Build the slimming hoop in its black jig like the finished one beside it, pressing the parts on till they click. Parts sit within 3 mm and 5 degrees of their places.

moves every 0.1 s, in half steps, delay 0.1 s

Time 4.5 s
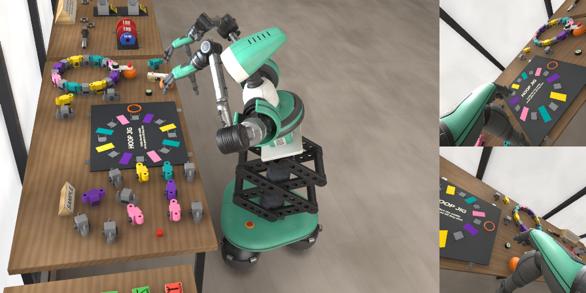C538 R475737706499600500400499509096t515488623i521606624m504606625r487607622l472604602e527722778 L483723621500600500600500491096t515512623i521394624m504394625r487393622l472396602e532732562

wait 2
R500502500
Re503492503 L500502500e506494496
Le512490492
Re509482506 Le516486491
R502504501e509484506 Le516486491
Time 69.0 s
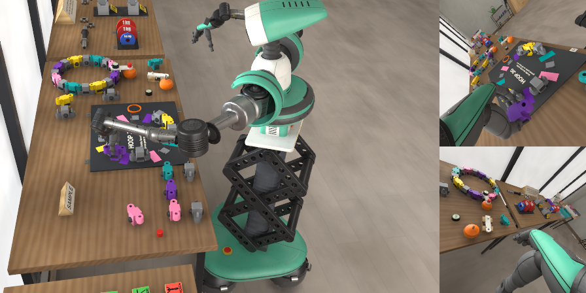C538 R499737755500600500422500563096t515488623i521606624m504606625r487607622l472604602e603704752 L426764581500600499500499400031t515477624i523431625m506431625r490457556l478458551e498704522

L527524595502530501500e461500540
L518536563503520499500
L509540527
L502528505500502500500
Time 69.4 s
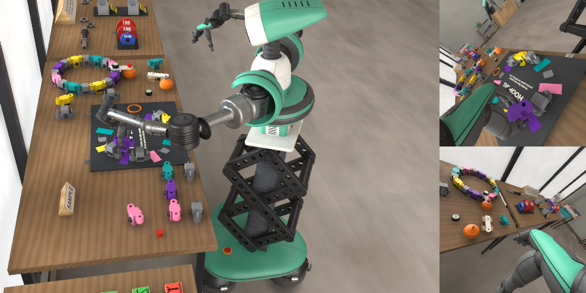C538 R499737755500600500422500563096t515488623i521606624m504606625r487607622l472604602e603704752 L431770598500600500481500402031t515477624i523431625m506431625r490457556l478458551e491704529

hold
hold
hold
hold
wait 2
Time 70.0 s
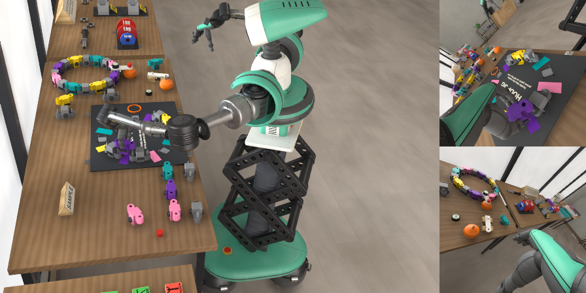C538 R499737755500600500422500563096t515488623i521606624m504606625r487607622l472604602e603704752 L431772598500600500481500402031t515477624i523431625m506431625r490457556l478458551e490706530

L502502501
L502506501502500501500
L502512501
L500516500
L500520500
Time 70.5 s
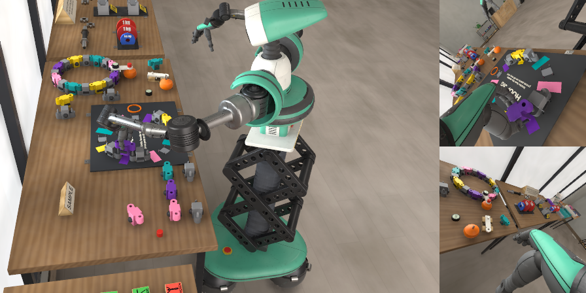C538 R499737755500600500422500563096t515488623i521606624m504606625r487607622l472604602e603704752 L431774598500600500481500402031t515477624i523431625m506431625r490457556l478458551e490706530

L500520500
L500512500
hold
hold
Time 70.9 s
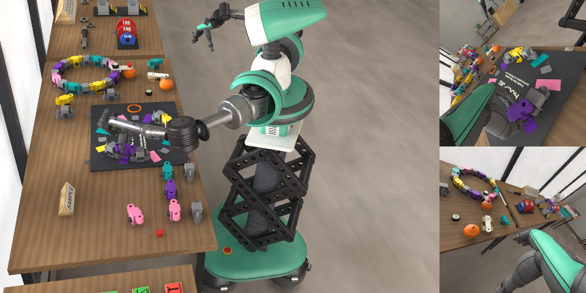C538 R499737755500600500422500563096t515488623i521606624m504606625r487607622l472604602e603704752 L431778598500600500481500402031t515477624i523431625m506431625r490457556l478458551e490708531

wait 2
L500508500t503468489i498517495m500516494
L500516500t503466487i498518494m500517493
L497520501t504465487i498519494m499518493
L493520502
L490520503
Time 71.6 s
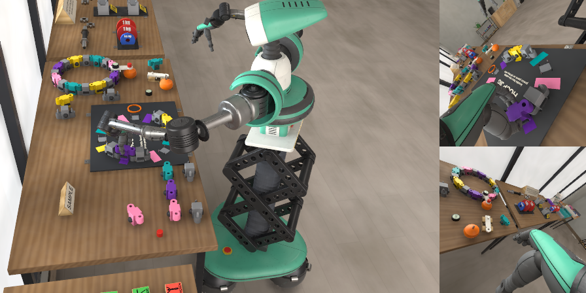C538 R499737755500600500422500563096t515488623i521606624m504606625r487607622l472604602e603704752 L431780598500600500481500402030t515476624i523432625m507431625r490457556l478458551e489709531

L488524502
L484532502
L480538503
L482538502
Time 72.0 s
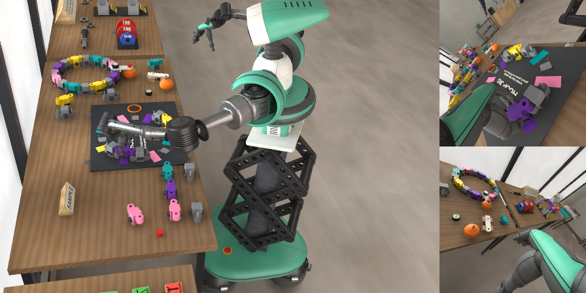C538 R501737755499600500422499563096t515488623i521606624m504606625r487607622l472604602e603703752 L430781598500600501481501402030t518477624i524432625m507433625r490457556l478458551e488710533

hold
hold
L492518499500500500500
L499504497t499472492i498513497m499512496
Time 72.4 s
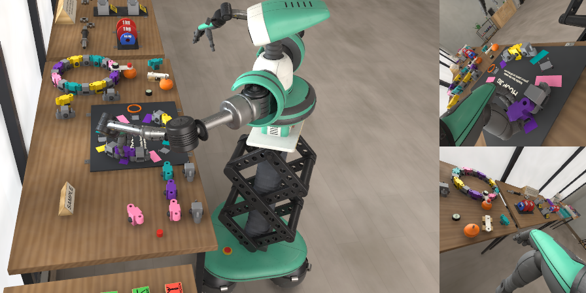C538 R501737755499600500422499563096t515488623i521606624m504606625r487607622l472604602e603704752 L429782598500600501480501402030t520478624i524433625m506434625r490457556l478458551e487710534

L500502500t500490498i500505499m500504499
L499502502t501501500i501500500m500500499
Lt500501500i500499500m500499500
Lt500501500i500498500m500498500
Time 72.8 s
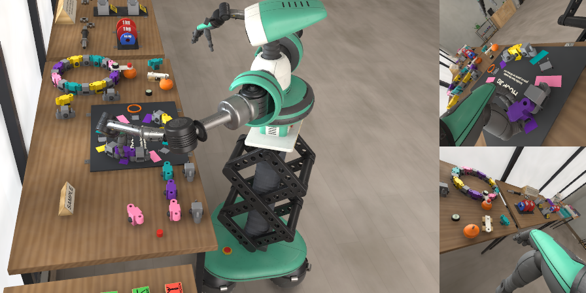C538 R499737755500600500423500563096t515488623i521606624m504606625r487607622l472604602e602704752 L430782599500600501480501402033t520480624i525431625m507432625r490457556l478458551e488710533

Lt500501500i500498500m500498500
Lt499504500i500495500m500494500r500501501l500501501
Lt497504500i499495500m500493500r500501502l501503503
Lt496502500i499496500r500502506l500501503
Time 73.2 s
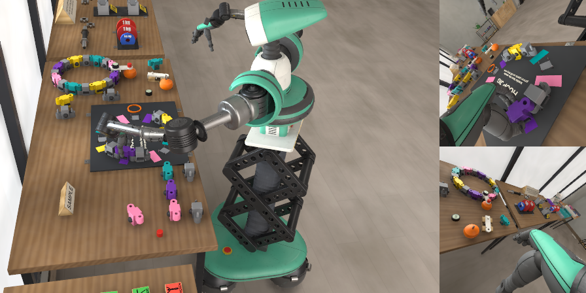C538 R499737755500600500422500563096t515488623i521606624m504606625r487607622l472604602e603704752 L429782599500600501480501402040t520483624i525427625m507428625r490458556l478458551e488710533

Lt497500500i499498500r500501504l501501505
L500496500t498499500r500501506l501501504
L500478500i500499500r500501505l500500502e501486496
L500454500l500500502e503478493
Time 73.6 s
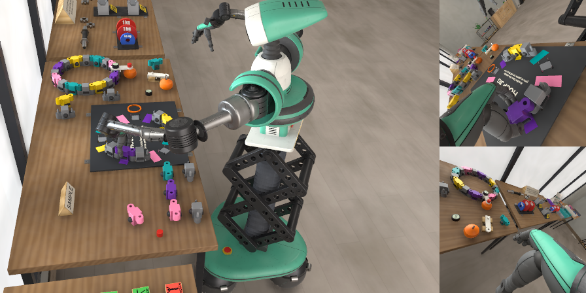C538 R499737755500600500422500563096t515488623i521606624m504606625r487607622l472604602e603704752 L430781599500600501480501402044t516483624i524425625m507424625r490459563l479461557e488710533

L500428500r500500502e510474487
L501414498l501501503e506472490
L503422499l501500501
L502444501l501500501
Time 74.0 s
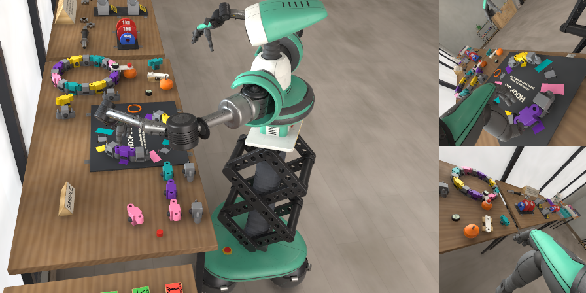C538 R499737755500600500422500563096t515488623i521606624m504606625r487607622l472604602e603704752 L429766598500600501480501402045t516483624i524424625m507424625r490460566l479461559e490705531

L500472500
hold
L500500500
hold
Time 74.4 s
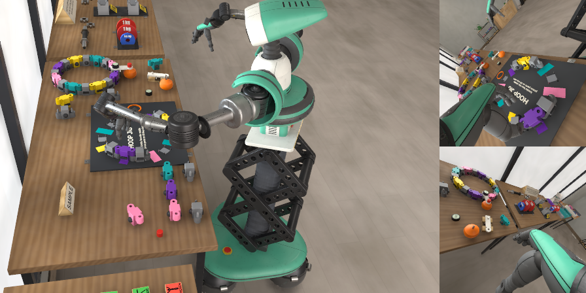C538 R499737755500600500422500563096t515488623i521606624m504606625r487607622l472604602e603704752 L429761598500600501480501402045t516483624i524424625m507424625r490460566l479461559e490703530

hold
B504497493
B510493482
B518487468
B525482456
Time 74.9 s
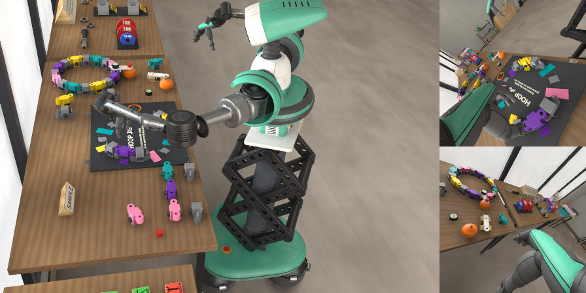C538 R502737759499600500425499566096t515488623i521606624m504606625r487607622l472604602e606703754 L427760605500600501477501403045t516483624i524424625m507424625r490460566l479461559e483703538

B530477446
B534473439
B537470433
B538470430
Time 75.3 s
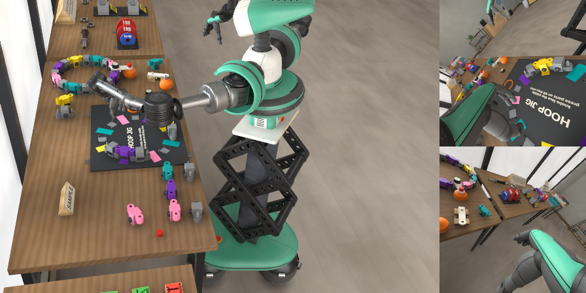C538 R516737784500600500436500577096t515488623i521606624m504606625r487607622l472604602e618704762 L416761644500600501461501408045t516483624i524424625m507424625r490460566l479461559e459703571

B537470430
B536471433
B533473439
B529477446
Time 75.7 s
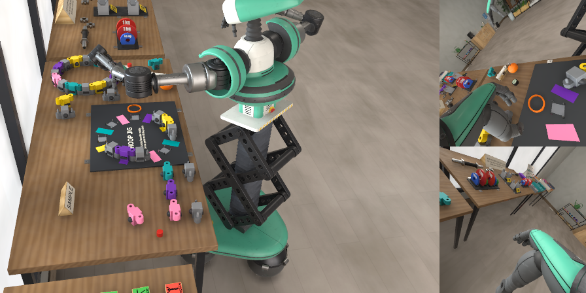C538 R536737808500600500451500587096t515488623i521606624m504606625r487607622l472604602e631704766 L413761688501600501445501416045t516483624i524424625m507424625r490460566l479461559e444703602

B524482456
B518487468
B510493482
hold
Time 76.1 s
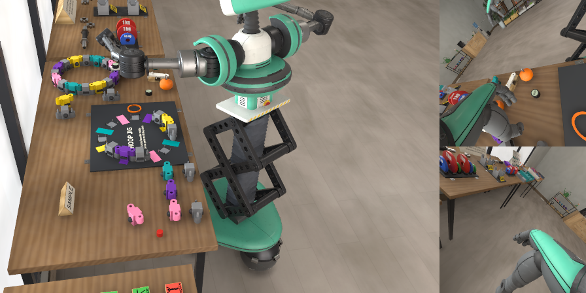C538 R553738823500600500463500593096t515488623i521606624m504606625r487607622l472604602e642704769 L416761721500600500435500424045t516483624i524424625m507424625r490460566l479461559e435703631

hold
hold
hold
hold
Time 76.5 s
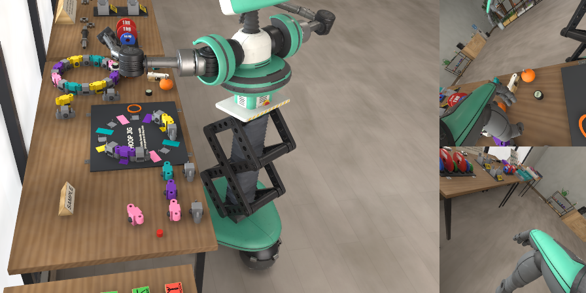C538 R555737823500600500464500593096t515488623i521606624m504606625r487607622l472604602e643704768 L416761722500600501434501425045t516483624i524424625m507424625r490460566l479461559e434703633

hold
hold
hold
hold
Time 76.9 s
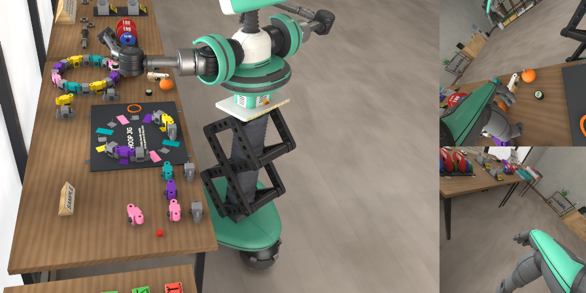C538 R555737823500600500464500593096t515488623i521606624m504606625r487607622l472604602e643704769 L416761723500600501434501425045t516483624i524424625m507424625r490460566l479461559e434703633

hold
L481502484500492500500t499501500i500498500m500498500
L457504462500482500500t499504500i500496500m500496500
L432508439500470500500
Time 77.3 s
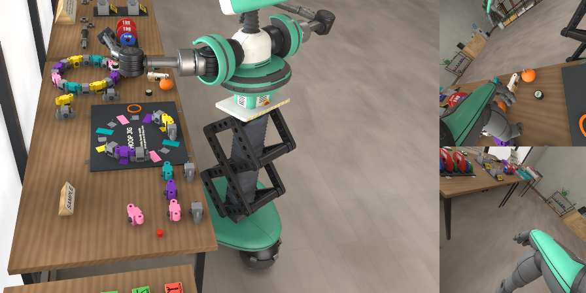C538 R555738823500600500464500593096t515488623i521606624m504606625r487607622l472604602e643704769 L413761720500600501437501422046t515484624i524423625m507423625r490460566l479461559e435703630

L416510424500462500500
L407510419500458500500t500501500
L408510417500458500500e510498463
L407510419500460500500e512496470
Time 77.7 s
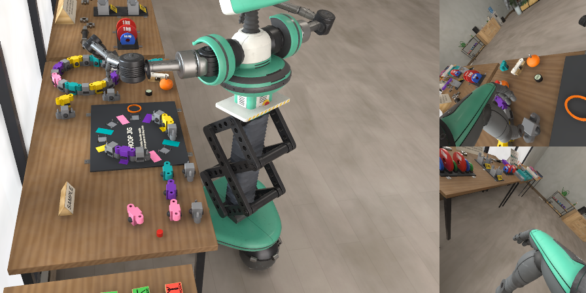C538 R555737823500600500464500593096t515488623i521606624m504606625r487607622l472604602e643704769 L398763707500600501457501410052t515487624i524420625m507420625r490460566l479461559e437704623

L405508418499460502500
L406510416499458502500
L408512417500458500500
L408510417500458500500
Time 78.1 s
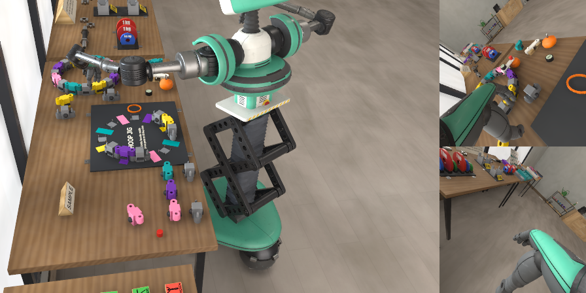C538 R555737823500600500464500593096t515488623i521606624m504606625r487607622l472604602e643703769 L378765689500600501486501401052t515487624i524420625m507420625r490460566l479461559e438704618

L407510419499460502500
L408512421499460502500
L415516426500462500500
L434524444498470499500
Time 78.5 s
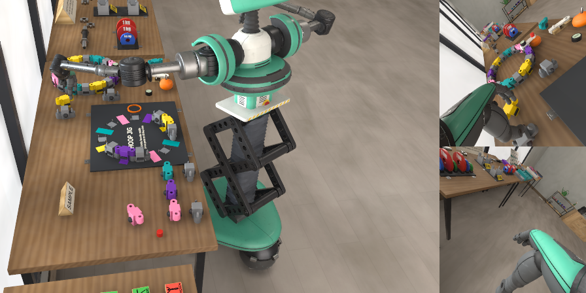C538 R555737823500600500464500593096t515488623i521606624m504606625r487607622l472604602e643703769 L359768671500600501516501401052t515487624i524420625m507420625r490460566l479461559e437706622

L457530466497482501500
L482522486499492502500
L494508498499498502500
hold
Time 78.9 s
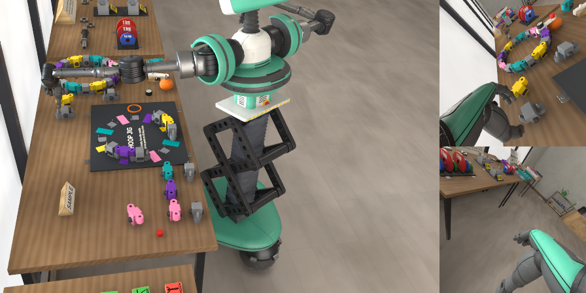C538 R555737823500600500464500593096t515488623i521606624m504606625r487607622l472604602e643703769 L349773663500600501531501405052t515487624i524420625m507420625r490460566l479461559e435711635

hold
hold
hold
hold
L513520505
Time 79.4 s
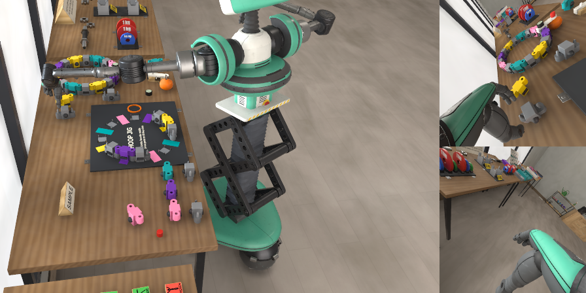C538 R555737823500600500464500593096t515488623i521606624m504606625r487607622l472604602e643703769 L349773663500600500531500405052t515487624i524420625m507420625r490460566l479461559e435711635

L526542510e509496439
L524550509
L513544505
L503526503
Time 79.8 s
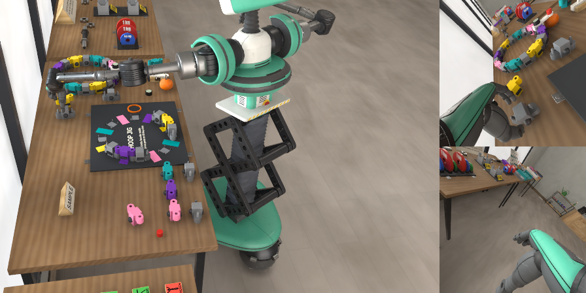C538 R555737823500600500464500593096t515488623i521606624m504606625r487607622l472604602e643703769 L352780664500600500531500405052t515487624i524420625m507420625r490460566l479461559e436711627

L501508503498500499500
hold
L501498498500500500500t500497500i500503500m500502500
Lt500491500i500508500m500508500
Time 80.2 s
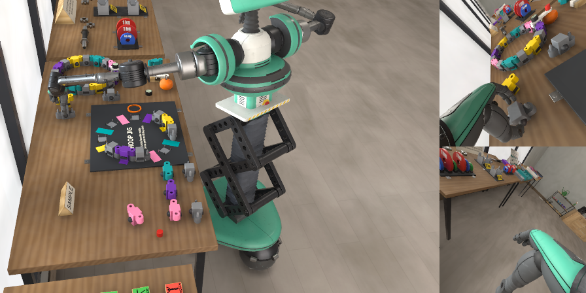C538 R555737823500600500464500593096t515488623i521606624m504606625r487607622l472604602e643703769 L353783665500600499531499405052t515487624i524420625m507420625r490460566l479461559e436713628

Lt500488500i500512500m500512500
Lt500489500i500512500m500512500
Lt500490500i500512500m500512500
Lt501496499i499501499m500501499
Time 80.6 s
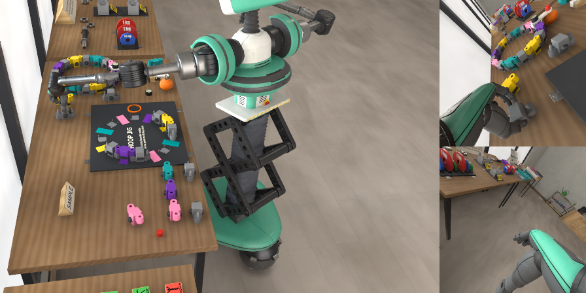C538 R555737823500600500464500593096t515488623i521606624m504606625r487607622l472604602e643703769 L353783665500600500531500405033t515478625i524431626m507431626r490460566l479461559e436713628

Lt502486496i499503498m499503497r500500498l500500498
Lt503476493i498507497m499506496r500500497
Li499510497m499509496r500500497l501500497
Lt502478494i499513497m500512497r500500497
